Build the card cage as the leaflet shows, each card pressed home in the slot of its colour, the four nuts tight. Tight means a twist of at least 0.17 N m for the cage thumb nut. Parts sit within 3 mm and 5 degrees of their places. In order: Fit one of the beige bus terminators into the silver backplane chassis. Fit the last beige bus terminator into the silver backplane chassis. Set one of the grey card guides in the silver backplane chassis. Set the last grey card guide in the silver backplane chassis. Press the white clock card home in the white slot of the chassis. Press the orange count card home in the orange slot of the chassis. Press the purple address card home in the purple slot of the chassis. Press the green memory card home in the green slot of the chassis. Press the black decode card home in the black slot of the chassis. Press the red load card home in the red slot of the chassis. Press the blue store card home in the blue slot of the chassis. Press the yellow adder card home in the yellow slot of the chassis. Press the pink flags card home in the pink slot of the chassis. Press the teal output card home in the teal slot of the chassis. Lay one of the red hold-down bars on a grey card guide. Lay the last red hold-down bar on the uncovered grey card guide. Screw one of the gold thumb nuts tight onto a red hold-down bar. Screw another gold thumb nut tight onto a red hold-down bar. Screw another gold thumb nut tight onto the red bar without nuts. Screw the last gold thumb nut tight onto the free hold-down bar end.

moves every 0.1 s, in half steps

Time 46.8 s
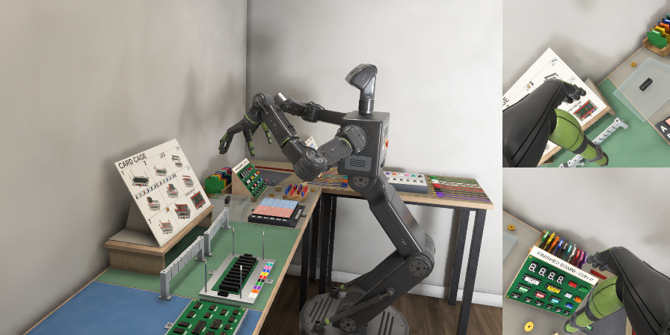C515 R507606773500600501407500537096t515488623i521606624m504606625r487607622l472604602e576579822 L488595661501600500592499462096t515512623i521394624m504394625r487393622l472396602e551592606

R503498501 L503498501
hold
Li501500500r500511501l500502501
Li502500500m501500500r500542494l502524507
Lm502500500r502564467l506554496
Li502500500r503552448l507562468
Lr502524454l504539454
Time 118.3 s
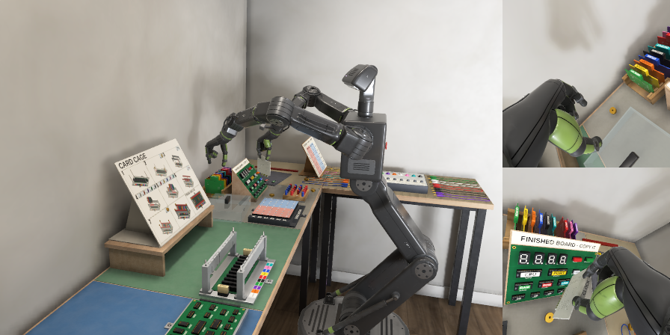C515 R515625773500600500438500578021t517522624i516570625m507545563r490543556l478541551e575555812 L461621724498600501586502449038t515490624i515416625m506457574r491460566l479461560e525553649

R504496498 B508486434
B507488441
B506490452
B504493464
B502496479
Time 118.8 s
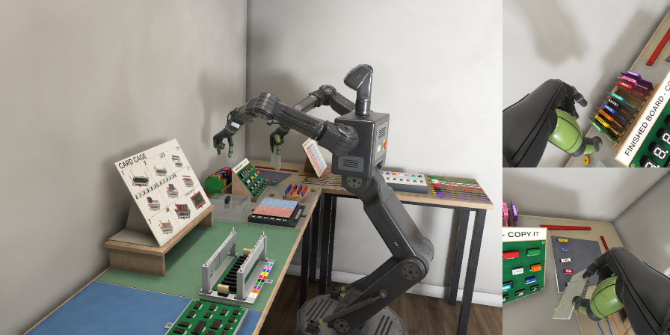C515 R529625801500600500455500589021t517522624i516570625m507545563r490543556l478541551e596555827 L467621764499600501574502433038t515490624i515416625m506457574r491460566l479461560e514553677

B501498492
hold
hold
hold
hold
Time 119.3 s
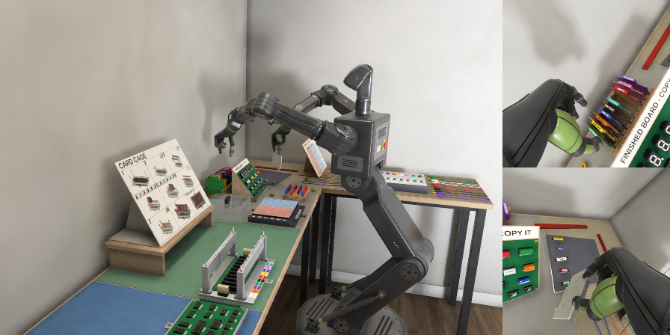C515 R530624803500600500456500590021t517522624i516570625m507545563r490543556l478541551e598555828 L468621765499600502573502432038t515490624i515416625m506457574r491460566l479461560e514553679

hold
hold
hold
L489522501500484500500e492522515
Rt502536486 L478550505499468498500e487544531
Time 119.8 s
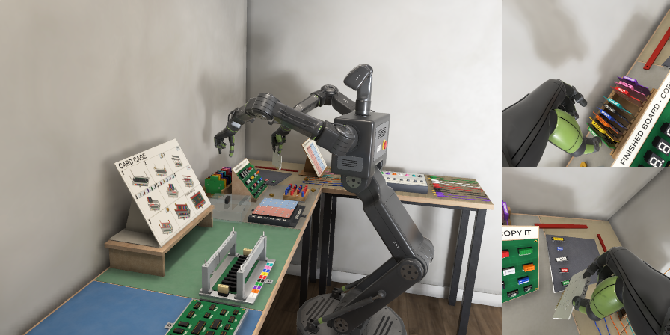C515 R531624803500600500456500590021t517522624i516570625m507545563r490543556l478541551e598555828 L467622766498600502574502433038t515490624i515416625m506457574r491460566l479461560e513554680

L468572508499454498500e484564544
L463578508499448498500e488570556
L470570507499454498500
L478550505500468500500
L489524501501482502500
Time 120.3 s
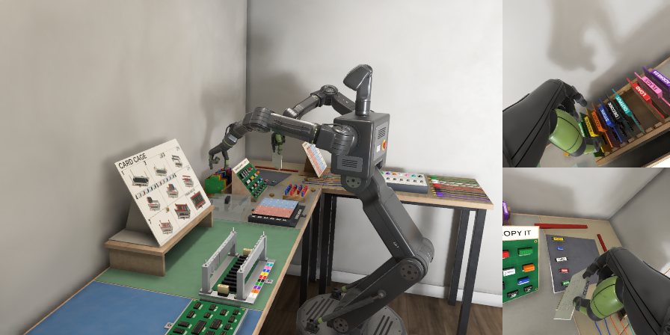C515 R530625803500600500456500590021t515522624i516570625m507545563r490543556l478541551e598555828 L458642768501600500595500470038t515490624i515416625m506457574r491460566l479461560e511569692

hold
hold
hold
L500510500498500501500t500494500i500505500
L500524500
